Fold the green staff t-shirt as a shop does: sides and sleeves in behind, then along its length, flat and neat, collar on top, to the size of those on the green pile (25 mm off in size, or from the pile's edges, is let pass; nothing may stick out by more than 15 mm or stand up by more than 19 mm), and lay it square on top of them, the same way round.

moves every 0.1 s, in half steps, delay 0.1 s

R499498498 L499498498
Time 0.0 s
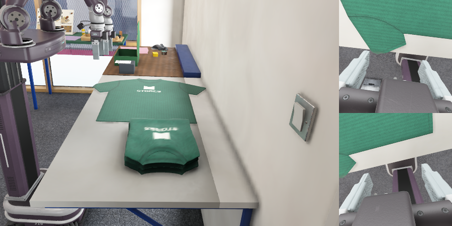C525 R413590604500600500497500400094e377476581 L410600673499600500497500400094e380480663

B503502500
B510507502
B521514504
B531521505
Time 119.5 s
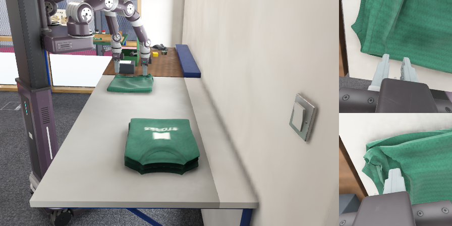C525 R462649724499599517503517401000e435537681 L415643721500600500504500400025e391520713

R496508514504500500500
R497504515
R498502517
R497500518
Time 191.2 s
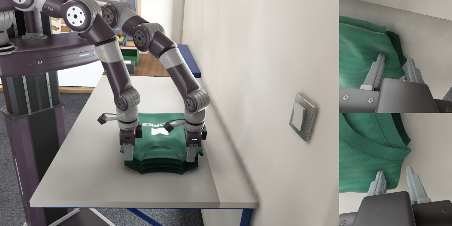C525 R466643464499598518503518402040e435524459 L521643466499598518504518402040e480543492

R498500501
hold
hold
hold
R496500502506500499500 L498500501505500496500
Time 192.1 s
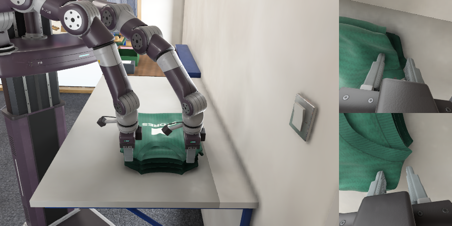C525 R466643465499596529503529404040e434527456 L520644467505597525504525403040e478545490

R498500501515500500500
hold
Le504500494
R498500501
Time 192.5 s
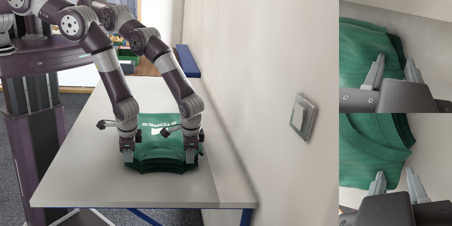C525 R466644465499594535503535407040e434528453 L521643467507596527504527404040e478545489

hold
L496498502
R498498501500500500480 L496498502500500500480
R497498503 L496498506
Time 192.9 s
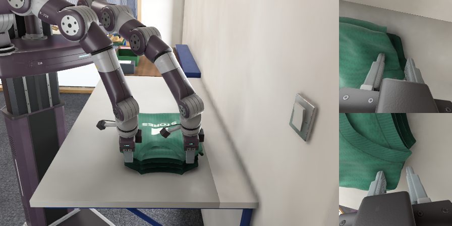C525 R466644465499593535503535407023e434529453 L521643466507596527504527404024e478545489

R497496508 L496496511
R497494512 L496496515
R497494512 L496496517500500500500
R498496510
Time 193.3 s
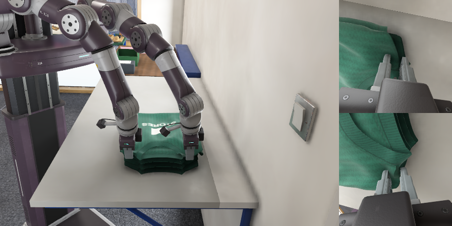C525 R466643467499594535503535407020e434528454 L520643468507596527504526404020e479542489

L497498508
hold
hold
R497496503502500499490 L496496506498500501480
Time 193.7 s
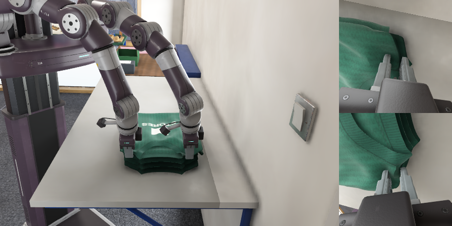C525 R466643467499594535503535407020e434528455 L520643469507596527504527404020e479541490

R499496507502500499490 L496496511496500502500
R498496510500500500495 L499494512496498502500
R498496510500500500495 L498496510496498502500
L498496505
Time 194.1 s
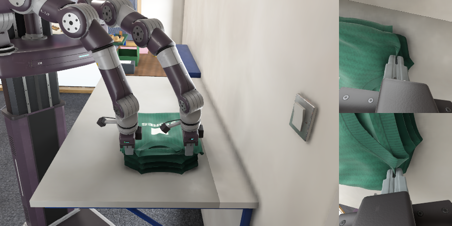C525 R466642469499593536503536407004e434527455 L520642471505597524504524403002e480538491

hold
hold
hold
R498498501
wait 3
R497492503497500499500 L497492503498500501500
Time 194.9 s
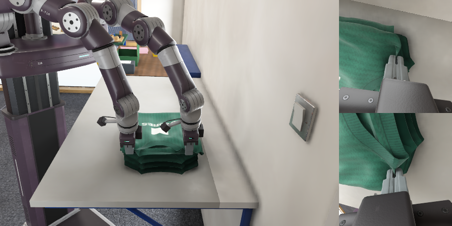C525 R466642469499593536503536407004e434527455 L520642471505597524504524403002e480538491

R496486506493500499500 L499486507496500502500
R498482510491500500500 L498480510495500502500
R499478512491500500500 L497478512493500503500
R499476512489500500500 L499476512493500503500
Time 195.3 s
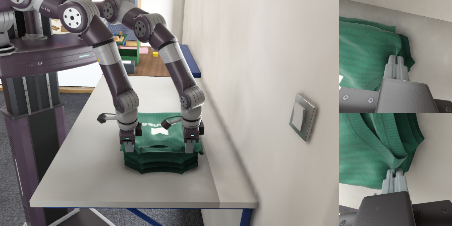C525 R466640470499595532504532405004e434522459 L520639472504598521504521402002e482532492

R496476511489500500500 L499474512493500503500
R498476510489500500500 L497474512493498503500
R496476511491500500500 L497474512493498503500
R496478511491500500500 L498478510493498503500
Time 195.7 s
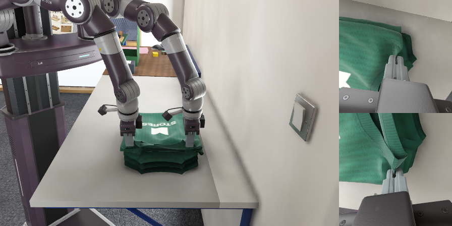C525 R466635472499597524503524403004e434516463 L520634475502599515504515401002e483524495

R496484506494500501500 L499482507495500502500
R497490503 L498490505
hold
hold
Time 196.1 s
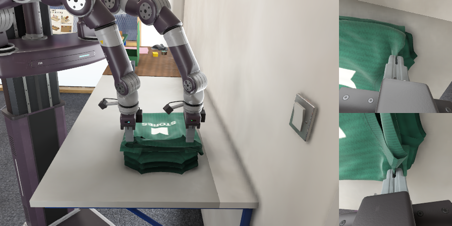C525 R466632474499598521503521402004e434513465 L520632476500599512504512401002e484521496

hold
R497492508497500499500 L496490506
R496482515496500500500 L496482515
R495474524496500500500 L495474524498500501500
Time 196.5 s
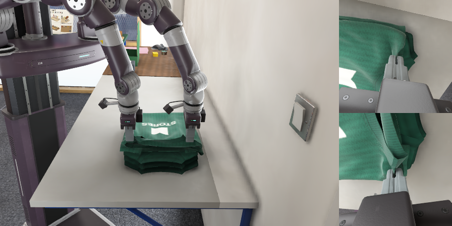C525 R466631474499598520503520402004e434512467 L520631477501599512504512401002e484519497

R497468532494500501500 L498466529
R497458538493500499500 L498458536496500502500
R496452545493500499500 L496454541
R493450549494500501500 L497450547498500501500
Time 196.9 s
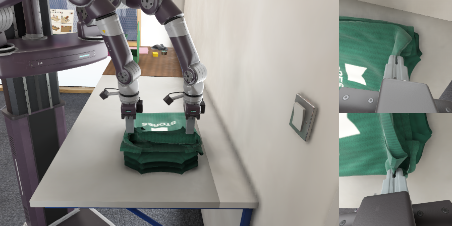C525 R465624481500599515503515401004e432504474 L520624483500600509504509401002e485509502

R496450550494500501500 L495448548498500501500
R496448550494500501500 L496448550496500500500
R493448549494500501500 L496448550496500500500
R496448550496500500500 L496448550496500502500
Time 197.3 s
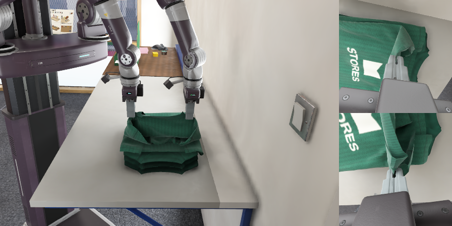C525 R465612493500600509503509400003e428495482 L519612495500600506504506400002e484497510

R496450550496500502500 L498448549496500502500
R494450551496500502500 L496448550496500500500
R496450550496500500500 L497448552
R494450551 L497448552498500501500
